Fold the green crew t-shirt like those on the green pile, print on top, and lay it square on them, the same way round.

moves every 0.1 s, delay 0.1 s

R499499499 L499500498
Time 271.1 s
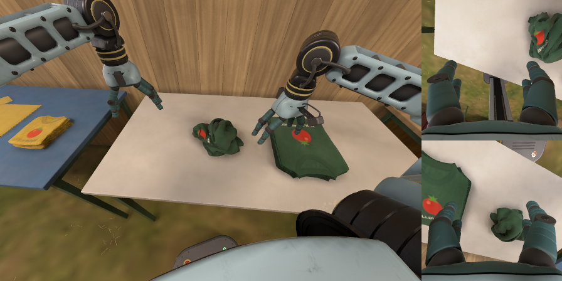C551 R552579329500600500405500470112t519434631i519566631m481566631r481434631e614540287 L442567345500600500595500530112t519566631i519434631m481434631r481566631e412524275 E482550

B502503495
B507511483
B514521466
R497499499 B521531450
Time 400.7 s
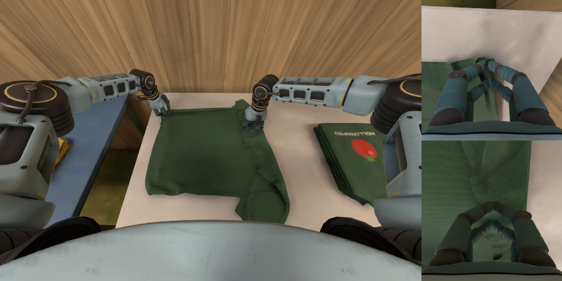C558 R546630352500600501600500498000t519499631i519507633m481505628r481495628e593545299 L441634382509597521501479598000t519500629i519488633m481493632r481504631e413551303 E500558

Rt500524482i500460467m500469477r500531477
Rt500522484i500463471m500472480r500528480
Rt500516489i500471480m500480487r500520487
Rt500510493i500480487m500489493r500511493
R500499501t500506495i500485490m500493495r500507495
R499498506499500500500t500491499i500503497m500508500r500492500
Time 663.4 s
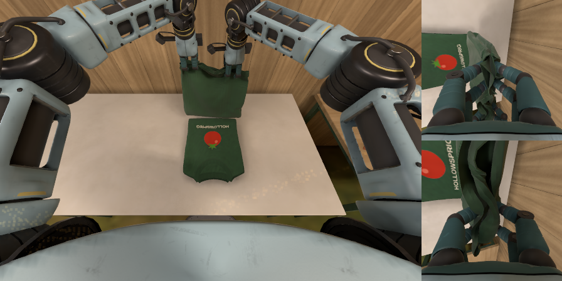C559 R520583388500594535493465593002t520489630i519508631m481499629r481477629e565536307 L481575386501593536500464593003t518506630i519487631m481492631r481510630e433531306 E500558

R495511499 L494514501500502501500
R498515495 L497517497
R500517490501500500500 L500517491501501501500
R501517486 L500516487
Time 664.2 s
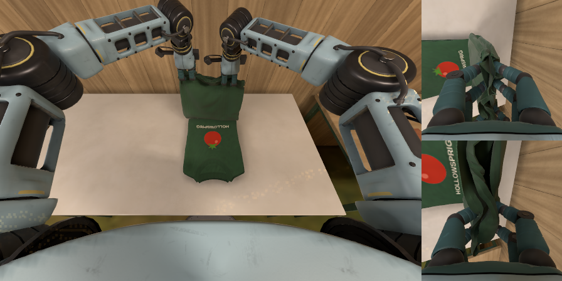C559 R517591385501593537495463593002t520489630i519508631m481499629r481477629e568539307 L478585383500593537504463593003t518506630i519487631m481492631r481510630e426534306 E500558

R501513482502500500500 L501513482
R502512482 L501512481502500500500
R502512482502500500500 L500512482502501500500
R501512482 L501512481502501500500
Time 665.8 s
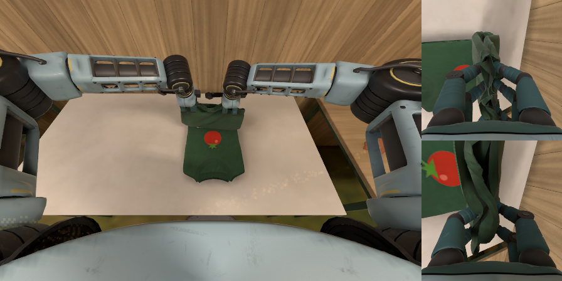C558 R518608364501589545494455589002t520489630i519508631m481499629r481477629e584542303 L479603361501589546506455589003t518506630i519487631m481492631r481510630e413536301 E500558

R501512483502500500500 L501513482502501500500
R501512484502499500500 L501513482502501500500
R501512484502499500500 L501513482502500501500
R501512483 L501513482502500501500
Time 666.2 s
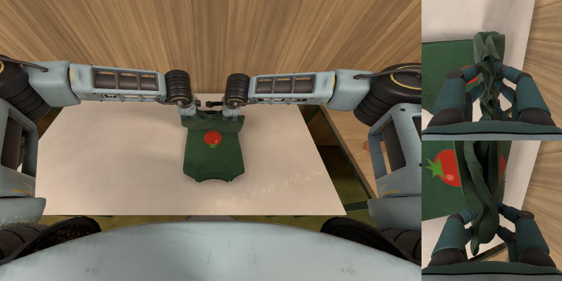C558 R519613358500588547494453588002t520489630i519508631m481499629r481477629e586544302 L480608355501588548507452588003t518506630i519487631m481492631r481510630e411538301 E500558

R501512483502500500500 L501513482502500500500e501504501
R502512483502500499500 L501513482502500500500e499502500
R501511484502500499500 L501513482502500500500
R501511484502499499500 L501513482502500500500
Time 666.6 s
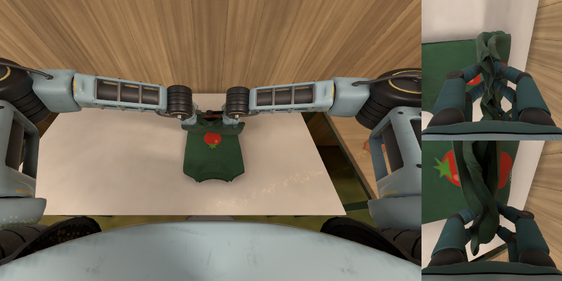C558 R519617353500587549494451587002t520489630i519508631m481499629r481477629e587545302 L480612350500587550507451587003t518506630i519487631m481492631r481510630e411539301 E500558

R501512484502499500500 L501514482502500500500
R501513484502499500500 L501514483502500500500
R501513484 L501514483
R501512485502500500500 L501514483502501500500
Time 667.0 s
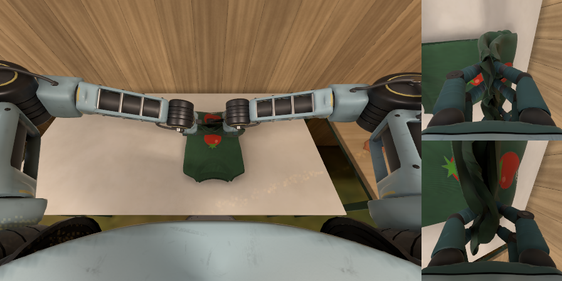C558 R519620348500586551493449586002t520489630i519508631m481499629r481477629e589547301 L480617344500586552507448585003t518506630i519487631m481492631r481510631e411541301 E500558

R502512485502500499500 L501514483
R502512485 L502514483502501500500
R501512485502499499500 L501514483502500500500
R501512485 L501514483
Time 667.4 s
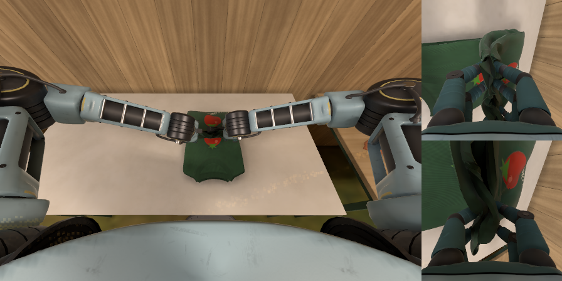C558 R520625344501585553493447585002t520489630i519508631m481499629r481478629e589549301 L481622339501585553508447584003t518506630i519487631m481492631r481510631e411544302 E500558

R501512484502499500500 L501515483502500500500
R501512484502500500500 L502514483502500500500
R502513484502500500500 L502514483502500501500e506509503
R502513485e500506500 L502514483502500501500e507508503
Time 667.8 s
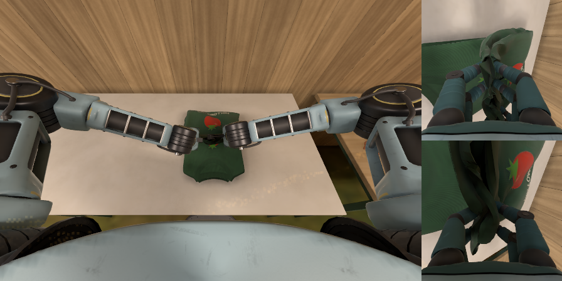C558 R520629339500584555492446584002t520489630i519508631m481499629r481478629e589552301 L481627334501584555508445583003t518506630i519487631m481492631r481510631e412547302 E500558

R502513485502499499500e499509500 L501514484e507508502
R501512485 L501515483502500500500
R501512485502499499500 L501515483503501500500
R501512486503500500500 L501515484503501500500
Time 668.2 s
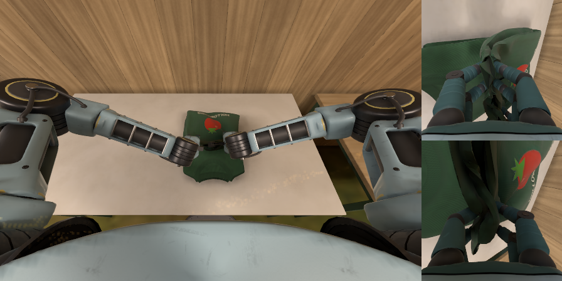C558 R520634334501583556491444582002t520489630i519508631m481499629r481478629e589555301 L481632329500583556509444582003t518506630i519487631m481492631r481510631e414551303 E500558

R501512486503500500500 L501516484503501500500
R501513486503500500500 L502516485503501500500
R501512486503500500500 L501516484503501501500
R501512487503500500500 L501515485503500501500
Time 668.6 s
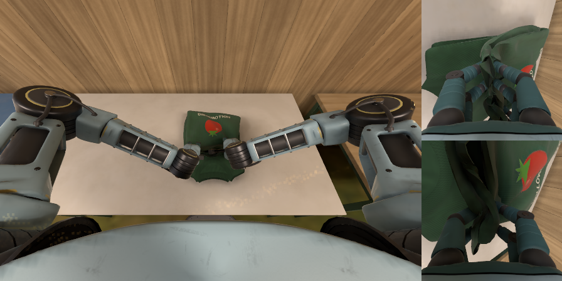C558 R521638330501581559491442581002t520489630i519508631m481499629r481478629e588558301 L482637324501581559510441580003t518506630i519487631m481492631r481510631e416555304 E500558

L501510489
R500504495
L500501498501500500500
hold
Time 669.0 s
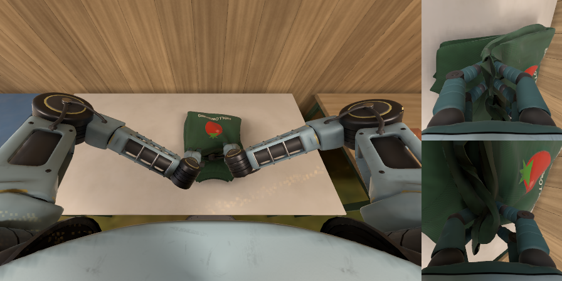C558 R521641327500579561492439579002t520489630i519508631m481499629r481478629e588561301 L482641320500579561511439579003t518506630i519487631m481492631r481510631e418559304 E500558

hold
hold
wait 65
R500499499499500500500 L500499499499500500500i500543467r500460468
R500499499498500500500t499521488i500468476m500474478r500529486 L500499499497500500500t500480487i500535476m500533475r500468477
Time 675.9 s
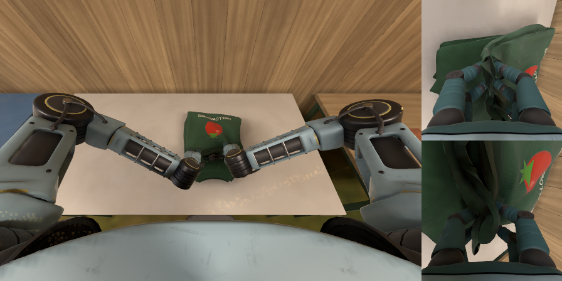C558 R521641327500579561491440579002t520489630i519508631m481499629r481478629e588561301 L482641320500579561511439579003t518506630i519487631m481492631r481510631e418560304 E500558

R500499500497500500500t499500498i500494494m500502496r500510497 L500499499496500499500t500501498i500511493m500508493r500491494
R500499500496501500500t499481501i500521500m500529501r500492501 L500499499496500499500t500520501i500487499m500483499r500515500
R500499500496501500500t499476502i500527501m500534502r500488502 L500500499496499500500t500524501i500481500m500477500r500521500
R500499501496501500500t499476501i500530501m500534501r500485502 L500499499496499500500t500524501i500477501m500475501r500524501
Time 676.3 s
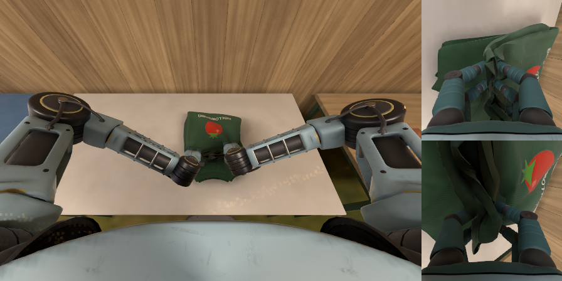C558 R521641327501582558492443581019t519480630i519515630m481513630r481476629e588560301 L482641320501582558511443581016t518517630i519485630m481486630r481515630e417559304 E500558

R500499501496500501500t500489500i500515500m500519500r500491501 L500499500496499500500t500511501i500487501m500486501r500514501e500494501
R500499501496500501500t500498500i500505500m500506500r500497501 L500499500496500499500t500502500i500496500m500495500r500505500
R500499501496500501500i500499500m500499500 L500500500496500500500m500501500r500499500
R500499500496500500500t500505500i500493499m500492500r500508499 L500500499496500500500t500498500i500501500
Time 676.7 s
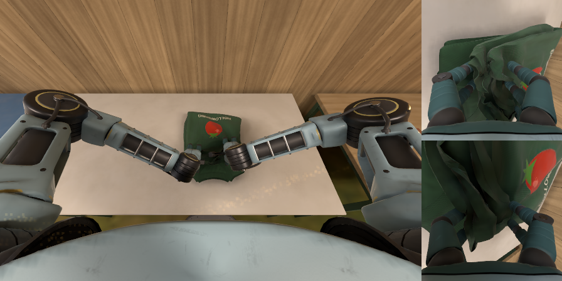C558 R521641328500584554493446584055t519464631i519535631m481537631r481465631e589559300 L482641320500584554510446584048t518532631i519468631m481468631r481532631e417557304 E500558

R500499500496501500500t500510498i500483497m500483497r500517496 L500499499496500500500m500501500r500499500
R499499500496501500500t500514498i500479496m500478496r500522495 L500499499496500500500
R499499501496500500500t500510498i500486497m500486497r500514497 L500499499496500500500
R500499501497500500500t500506500i500494500m500493500r500507500 L500500499496499499500
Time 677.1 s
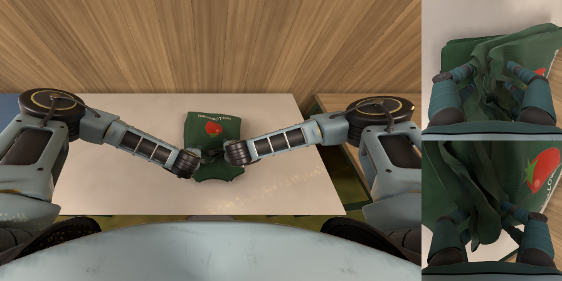C558 R521641328501587550493451587027t519476629i519519628m481520629r481481628e589559301 L482641320500587550510451586046t518531631i519469631m481469631r481531631e416556304 E500558

R500499500498500500500m500498501r500502501
Rt500501501i500502502m500500501r500500501
R500500499m500500501r500500501 L500499499
Rt500500501m500501501r500500501
Ri500501501r500500501
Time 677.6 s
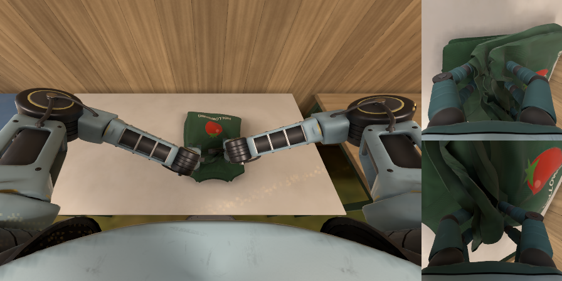C558 R521641328501588548493453588022t519479630i519518630m481519630r481482630e589558301 L482641320501588547509453588046t518531631i519469631m481469631r481531631e416556304 E500558

Ri500501501
hold
R500499499
R500499499499500500500t500498500i500502500m500501500r500499500
R500499500498500500500t500491501i500510501m500509501r500491501
R500499501497500500500t500483501i500518501m500517501r500482501
R500499502497500500500t500482500i500520500m500519500r500480500
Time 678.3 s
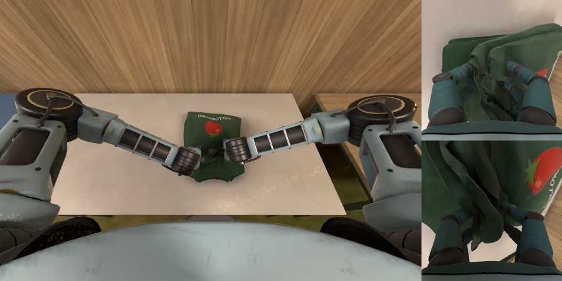C558 R521641328501589546493454589033t519474631i519524631m481525631r481477631e589558301 L482641320501588547509453588046t518531631i519469631m481469631r481531631e416556304 E500558

R500498502497500500500
R500498502497500500500
R500498501497500500500i500503500
R500499501497500501500
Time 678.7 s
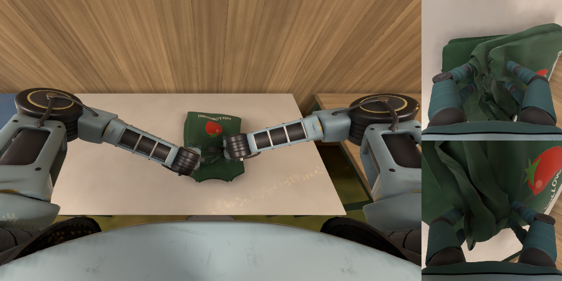C558 R521640329501590543493457590064t519459631i519540631m481540631r481460631e589557301 L482641320501588547509453588046t518531631i519469631m481469631r481531631e416556304 E500558

R500499501497500501500
R500499502497500500500
R500498502497500500500
R500498502497500500500
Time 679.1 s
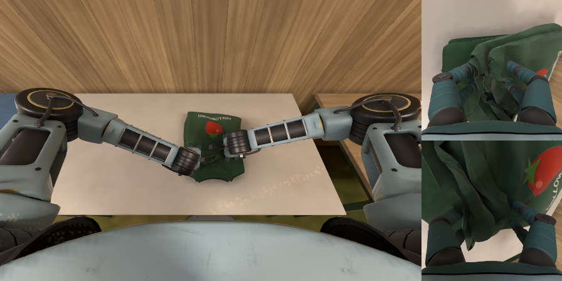C558 R521640330500592540494460591066t519459631i519541631m481541631r481459631e589556301 L482641320501588547509453588046t518531631i519469631m481469631r481531631e416556304 E500558

hold
hold
hold
R498500501497501500500 L500500500497500501500
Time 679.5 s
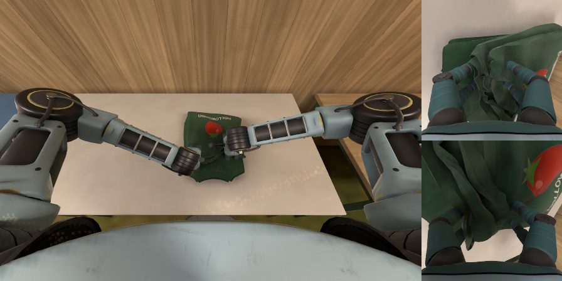C558 R521640331500593538494463592066t519459631i519541631m481541631r481459631e589556301 L482641320501588547509453588046t518531631i519469631m481469631r481531631e416556304 E500558

R497501503495501500500 L500500500494500501500
R495501506493502500500 L500500501492499500500
R495501506492502500500 L500500501491499500500
R495503503492502500500 L500501499492499500500
